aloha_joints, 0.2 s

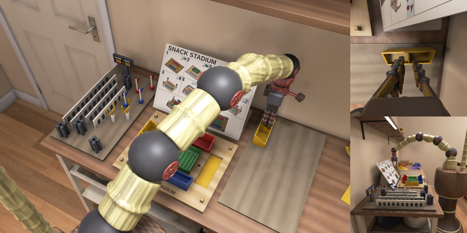R joints 14 48 17 53 0 61 -107, 786 -183 109, 0 0 -100, 100 6 0, 20. Torso joints 280. Base. Camera -99 -283 1085, 55 34 -76, 51 -86 -1
[0.239, 0.844, 0.303, 0.923, 0.000, 1.068, -1.871, 0.15, 0.280, 0.000, 0.000, 0.000]

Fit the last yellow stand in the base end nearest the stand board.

[0.240, 0.847, 0.304, 0.922, 0.001, 1.066, -1.872, 0.15, 0.280, 0.000, 0.000, 0.000]
